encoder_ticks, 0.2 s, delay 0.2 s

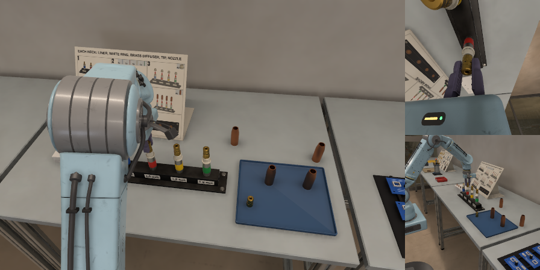R joints 9 31 18 96 -29 64 -87, 576 33 145, -1 -1 -100, -99 12 1, 18. Torso joints 505. Base. Camera 48 -173 717, 71 6 -70, 6 -100 -3
2145,2400,2249,3145,1718,2780,1061,18,505,0,0,2048

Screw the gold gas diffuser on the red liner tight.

2043,2401,2111,3126,1810,2784,1579,0,505,0,0,2048
